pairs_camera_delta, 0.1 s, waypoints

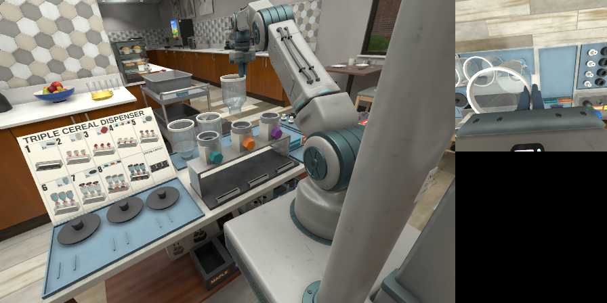R 71 -332 943, 7 86 50, 84 -32 44, 5. Base. Camera 502, -7 -86 -50

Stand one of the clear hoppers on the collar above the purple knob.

position x=+55 y=-10 z=-110 rotation rx=-0.4 ry=-0.6 rz=-0.2 grip=-5 | base forward=+0 left=+0 turn_left=+0.0
